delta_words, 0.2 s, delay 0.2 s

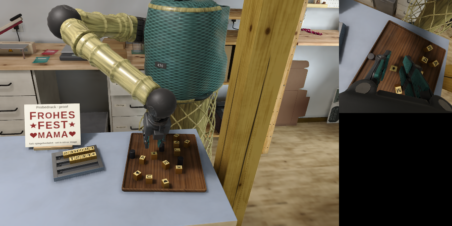R -35 536 803, -12 87 48, 97 1 22, 34. Base. Camera 1460, 2 47 88, 100 -4 0

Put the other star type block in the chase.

R right 1 down 4 cw 1 B500500500
